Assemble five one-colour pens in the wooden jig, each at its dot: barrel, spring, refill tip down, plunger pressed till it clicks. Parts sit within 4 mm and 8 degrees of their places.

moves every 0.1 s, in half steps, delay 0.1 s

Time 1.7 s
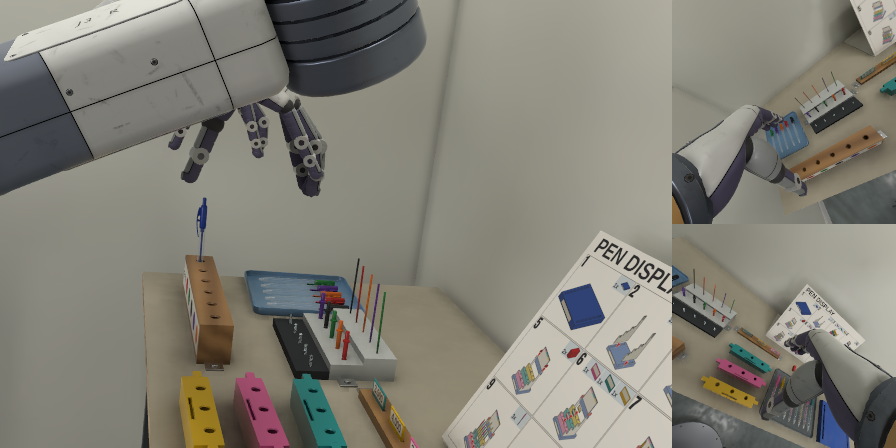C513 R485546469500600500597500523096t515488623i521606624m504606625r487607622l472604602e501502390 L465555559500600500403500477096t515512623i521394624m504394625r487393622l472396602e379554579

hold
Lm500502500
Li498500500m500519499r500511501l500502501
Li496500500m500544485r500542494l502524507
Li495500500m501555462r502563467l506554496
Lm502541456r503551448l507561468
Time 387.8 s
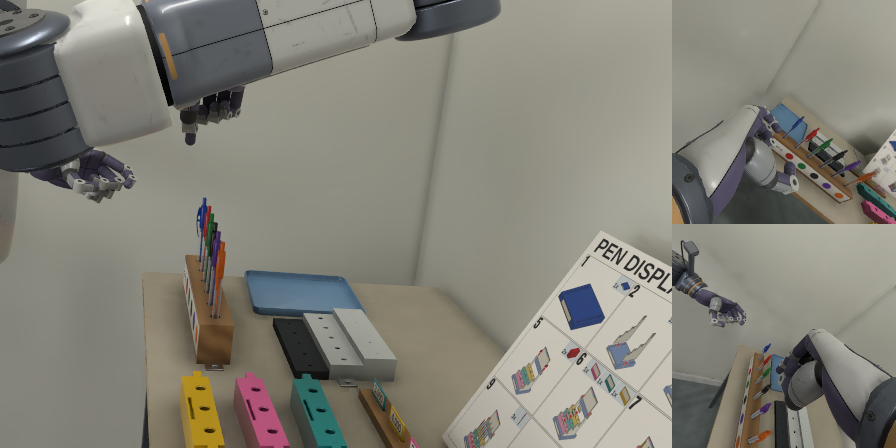C513 R459550538492595529504471596000t521545585i517553626m506543577r490540567l478539560e521494443 L425581583577534446442500418033t515486609i515420611m506456574r490459566l478461560e306542551

Rt495450534i503542499m498555544r497544553l497525546
Rt496452514i505536495m499552528r498561541l493561537
Rt498472501m500539509r499552517l494562515
Rt499488498m500517500r500524501l499536498
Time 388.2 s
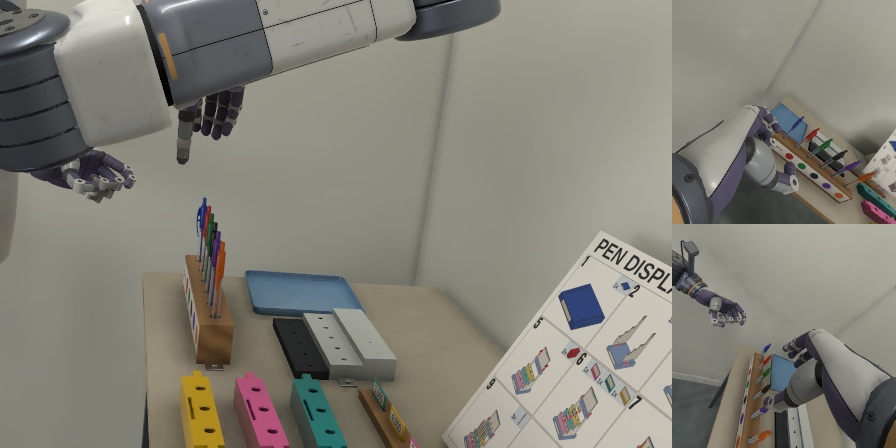C513 R459550538492595529504471596087t515495624i520600626m504594626r488587624l473578610e521494443 L425581583577534446442500418033t515486609i515420611m506456574r490459566l478461560e306542551

Rt500496499r500513498l501512495
Ri500503499l500506497
Rm500501500
hold
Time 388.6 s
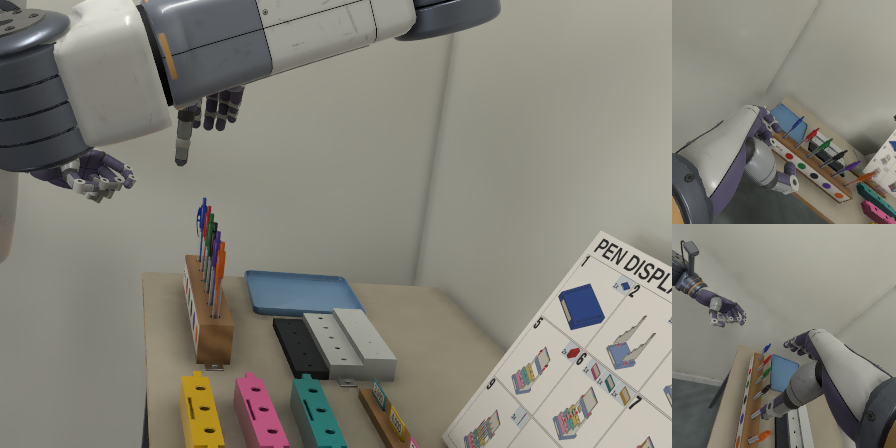C513 R459550538492595529504471596096t515488623i521604625m504606625r488606622l472601604e521494443 L425581583577534446442500418033t515486609i515420611m506456574r490459566l478461560e306542551

hold
hold
hold
hold
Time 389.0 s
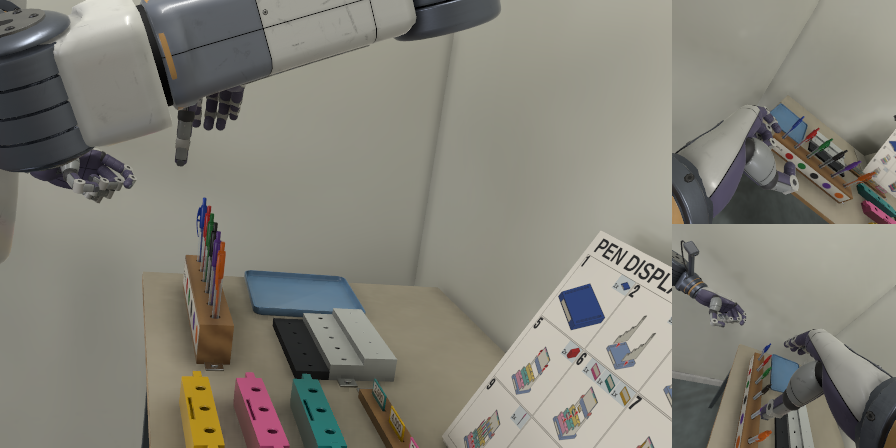C513 R459550538492595529504471596096t515488623i521605625m504606625r488606622l472604602e521494443 L425581583577534446442500418033t515486609i515420611m506456574r490459566l478461560e306542551

hold
hold
hold
hold
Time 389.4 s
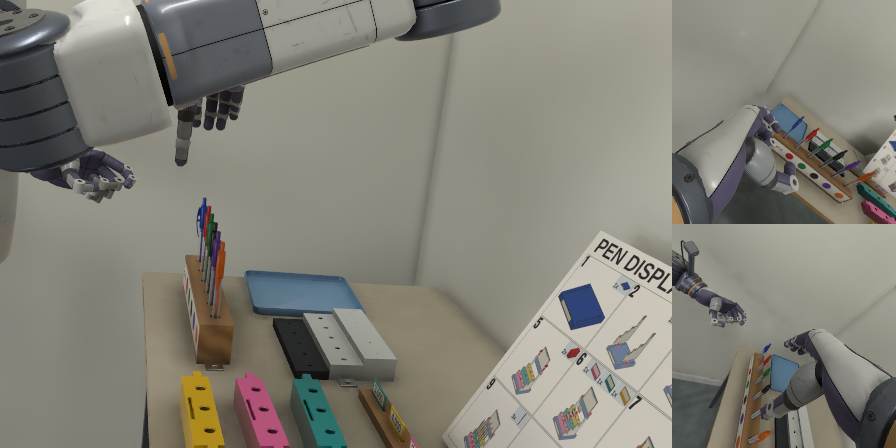C513 R459550538492595529504471596096t515488623i521605625m504606625r488606622l472604602e521494443 L425581583577534446442500418033t515486609i515420611m506456574r490459566l478461560e306542551

done
